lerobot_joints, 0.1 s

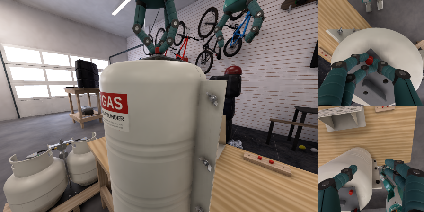R joints 126 67 -88 62 -69 108 -10, 542 -328 1201, 1 0 -100, -84 -54 -1, 59, tips 0 -39 146, 12 37 147, -12 38 147. L joints 128 31 -78 70 115 -94 -33, 475 -58 1145, 3 -6 -100, 19 98 -5, 0, tips 0 11 145, 12 -13 146, -12 7 141. Torso joints 462. Base. Head -10 12. Camera 198 -16 1062, 96 -16 -21, -17 -99 0
{"right_j1.pos": 125.9, "right_j2.pos": 67.3, "right_j3.pos": -88.1, "right_j4.pos": 61.6, "right_j5.pos": -69.0, "right_j6.pos": 108.0, "right_j7.pos": -10.2, "right_grip.pos": 47, "right_thumb_x.pos": 0.0, "right_thumb_y.pos": -38.6, "right_thumb_z.pos": 145.6, "right_index_x.pos": 11.5, "right_index_y.pos": 37.4, "right_index_z.pos": 146.6, "right_middle_x.pos": -11.5, "right_middle_y.pos": 37.5, "right_middle_z.pos": 146.5, "left_j1.pos": 127.6, "left_j2.pos": 30.7, "left_j3.pos": -78.4, "left_j4.pos": 70.1, "left_j5.pos": 114.6, "left_j6.pos": -94.3, "left_j7.pos": -32.5, "left_grip.pos": 0, "left_thumb_x.pos": 0.0, "left_thumb_y.pos": 10.6, "left_thumb_z.pos": 144.7, "left_index_x.pos": 11.5, "left_index_y.pos": -12.7, "left_index_z.pos": 146.2, "left_middle_x.pos": -11.5, "left_middle_y.pos": 7.2, "left_middle_z.pos": 140.9, "t1.pos": 461.7, "forward.pos": 0.0, "left.pos": 0.0, "turn_left.pos": 0.0, "pan.pos": -9.7, "tilt.pos": 12.4}

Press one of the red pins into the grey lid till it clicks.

{"right_j1.pos": 126.0, "right_j2.pos": 67.2, "right_j3.pos": -88.1, "right_j4.pos": 61.4, "right_j5.pos": -69.0, "right_j6.pos": 108.1, "right_j7.pos": -10.3, "right_grip.pos": 47, "right_thumb_x.pos": 0.0, "right_thumb_y.pos": -38.9, "right_thumb_z.pos": 145.6, "right_index_x.pos": 11.5, "right_index_y.pos": 37.8, "right_index_z.pos": 146.7, "right_middle_x.pos": -11.5, "right_middle_y.pos": 37.9, "right_middle_z.pos": 146.5, "left_j1.pos": 127.3, "left_j2.pos": 30.7, "left_j3.pos": -78.5, "left_j4.pos": 70.6, "left_j5.pos": 114.3, "left_j6.pos": -94.0, "left_j7.pos": -32.3, "left_grip.pos": 0, "left_thumb_x.pos": 0.0, "left_thumb_y.pos": -14.8, "left_thumb_z.pos": 130.1, "left_index_x.pos": 11.5, "left_index_y.pos": 17.3, "left_index_z.pos": 129.4, "left_middle_x.pos": -11.5, "left_middle_y.pos": 17.1, "left_middle_z.pos": 134.4, "t1.pos": 461.4, "forward.pos": 0.0, "left.pos": 0.0, "turn_left.pos": 0.0, "pan.pos": -9.6, "tilt.pos": 12.4}
